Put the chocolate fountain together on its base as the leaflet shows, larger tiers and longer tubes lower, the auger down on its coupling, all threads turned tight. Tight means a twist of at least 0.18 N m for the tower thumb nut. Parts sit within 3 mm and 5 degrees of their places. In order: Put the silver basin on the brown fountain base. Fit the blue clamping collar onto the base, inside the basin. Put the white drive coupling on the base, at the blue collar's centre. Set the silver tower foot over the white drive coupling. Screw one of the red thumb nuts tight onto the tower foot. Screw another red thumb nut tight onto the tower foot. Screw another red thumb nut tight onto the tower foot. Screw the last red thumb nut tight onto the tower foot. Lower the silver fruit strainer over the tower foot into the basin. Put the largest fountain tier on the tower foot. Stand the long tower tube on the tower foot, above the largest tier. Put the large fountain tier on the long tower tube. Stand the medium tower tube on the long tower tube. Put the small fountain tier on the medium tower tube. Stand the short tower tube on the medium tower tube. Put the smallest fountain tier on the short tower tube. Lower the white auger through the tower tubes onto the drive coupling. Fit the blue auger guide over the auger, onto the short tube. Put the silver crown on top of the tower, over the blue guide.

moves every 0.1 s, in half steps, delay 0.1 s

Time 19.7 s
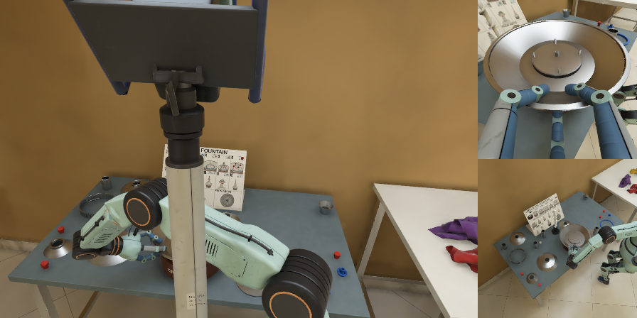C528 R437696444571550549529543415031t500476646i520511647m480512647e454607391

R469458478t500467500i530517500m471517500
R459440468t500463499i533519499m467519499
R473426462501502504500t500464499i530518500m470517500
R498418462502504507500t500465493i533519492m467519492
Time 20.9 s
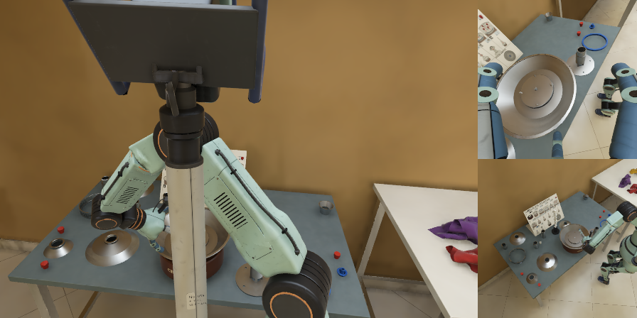C528 R462661429563564545507553415142t500406640i581546640m420547640e478560384

R605458493502514516500
R609466497503514517500
R609482505503514517500
R608496515503514517500
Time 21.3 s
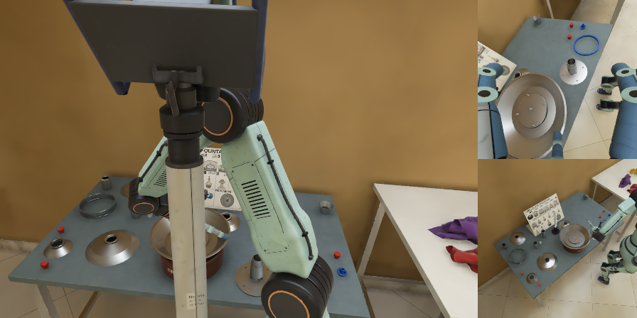C528 R484653428558571541492555417142t500407640i581546640m420547640e499545381

R604512525502514516500
R602524532502514516500
R597532538503514514500
R597536541503514514500
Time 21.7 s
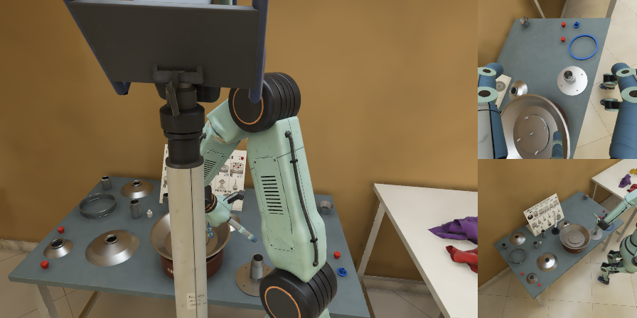C528 R507657434553577537477554419142t500407640i581547640m420547640e514539379

R595538540502512516500
R595538540502512516500
R597536541503514514500
R593536540503514514500
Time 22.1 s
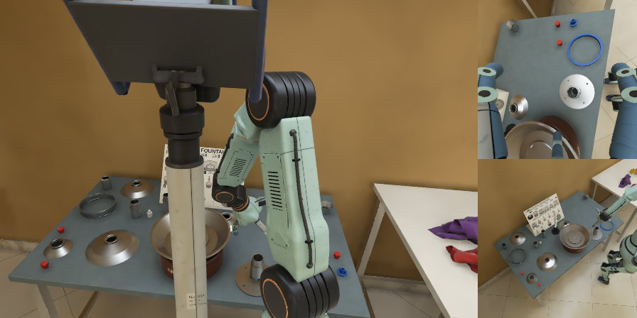C528 R527665443547582532463551423142t500407640i581547640m420547640e521539383

R588536538502512513500
R581532534500510511500
R557522525502508507500
R536512515501506504500
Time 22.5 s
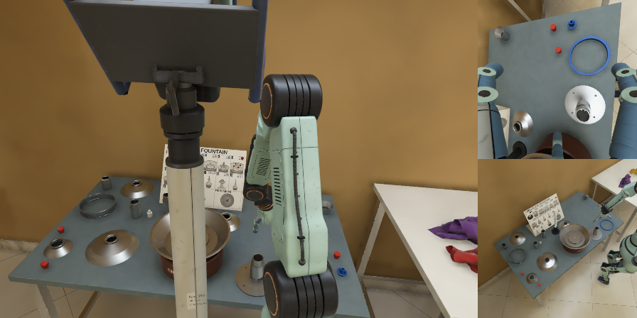C528 R545672450541587528451547427142t500407640i581547640m420547640e527541391

R517506508
R504502504
hold
hold
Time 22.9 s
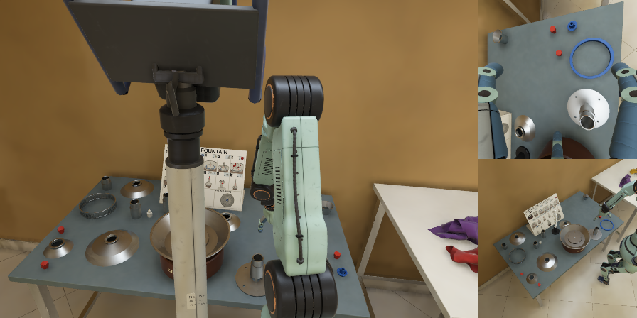C528 R548674452541587528449547428142t500407640i581547640m420547640e529542393

hold
B500501500
B501504499
B501508497
B501511496
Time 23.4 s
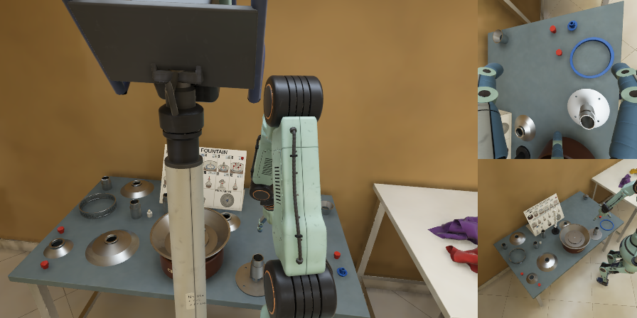C528 R548674452541587528449547428142t500407640i581547640m420547640e528542393

B502513496
B503516495
B503519494
B503522493
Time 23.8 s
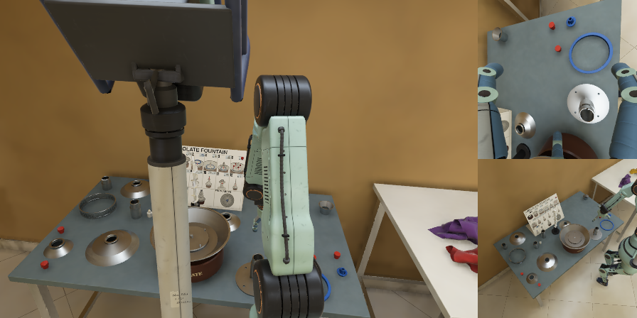C528 R543674451541587527448547429142t500407640i581547640m420547640e523542393

B503524493
B503526492
B504528491
B505531490
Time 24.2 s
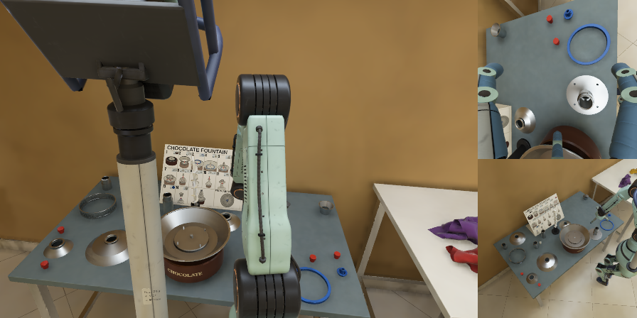C528 R534674451542587527446547430142t500407640i581547640m420547640e514542393

B505532490
B505534489
B505535489
B506537488
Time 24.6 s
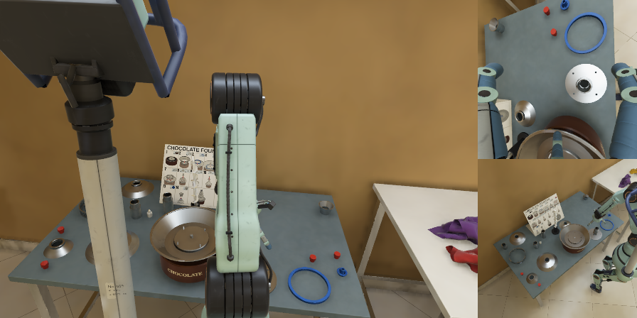C528 R523674451543587525444547432142t500407640i581547640m420547640e501542394

B506538488
B506539488
B505539488
B506540487
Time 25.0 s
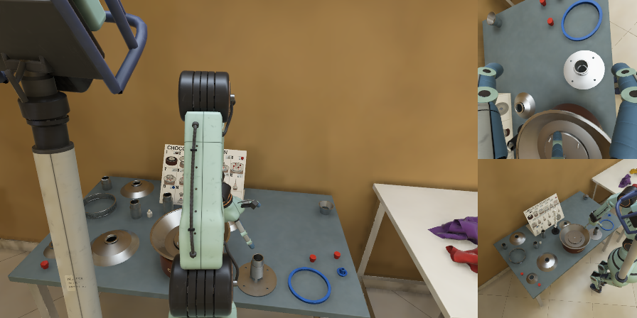C528 R509674451544587524442547434142t500407640i581547640m420547640e486542395

B506540487
B506540487
B506538488
B506539488
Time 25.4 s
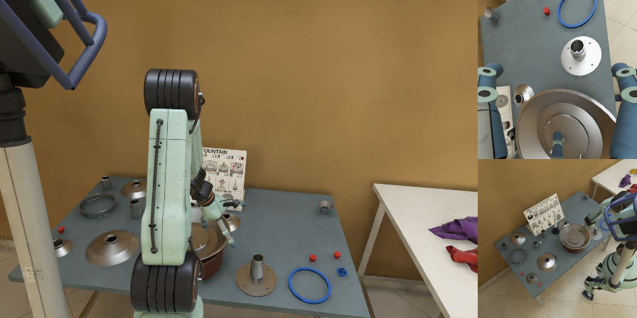C528 R495674452545587522439547436142t500407640i581547640m420547640e470542396

B505537488
B505537488
B505536489
B505534490
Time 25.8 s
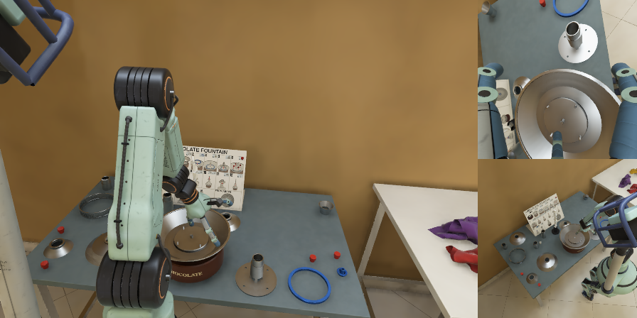C528 R482674453545587520437547438142t500407640i581547640m420547640e455542399

B505532490
B505530490
B504528491
B504526492
